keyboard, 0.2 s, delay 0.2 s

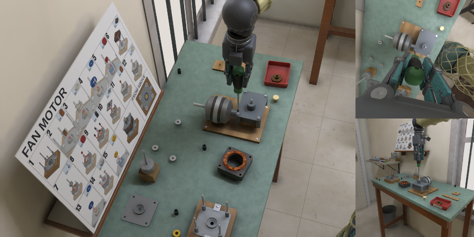R 74 1024 887, -1 100 0, 96 1 -28, 31. Camera 1278, -8 80 59, 100 9 0

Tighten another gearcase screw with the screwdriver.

> q22 x11
